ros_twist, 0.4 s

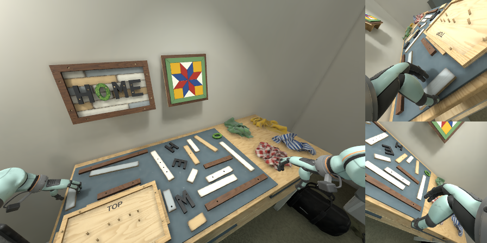R 398 -377 218, 0 -1 -100, 99 17 -1, 58, tips 13 4 105, 18 75 106, 3 75 105. L 433 515 33, 1 -2 -100, -52 85 -2, 48, tips 13 -9 104, 18 -70 105, 3 -70 105. Base. Head 0 27. Camera 134 0 622, 84 0 -54, 0 -100 0

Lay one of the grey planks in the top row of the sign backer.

right_twist: {linear: {x: 0.000, y: 0.000, z: 0.000}, angular: {x: 0.00, y: 0.00, z: 0.00}}
right_gripper: {position: 0.058}
right_thumb: {thumb_x: 0.000, thumb_y: 0.000, thumb_z: 0.000}
right_index: {index_x: 0.000, index_y: 0.000, index_z: 0.000}
right_middle: {middle_x: 0.000, middle_y: 0.000, middle_z: 0.000}
left_twist: {linear: {x: 0.000, y: 0.001, z: -0.026}, angular: {x: 0.00, y: 0.00, z: 0.00}}
left_gripper: {position: 0.048}
left_thumb: {thumb_x: 0.000, thumb_y: 0.000, thumb_z: 0.000}
left_index: {index_x: 0.000, index_y: 0.000, index_z: 0.000}
left_middle: {middle_x: 0.000, middle_y: 0.000, middle_z: 0.000}
cmd_vel: {linear: {x: 0.000, y: 0.000}, angular: {z: 0.000}}
head: {pan: 0.00, tilt: 0.00}
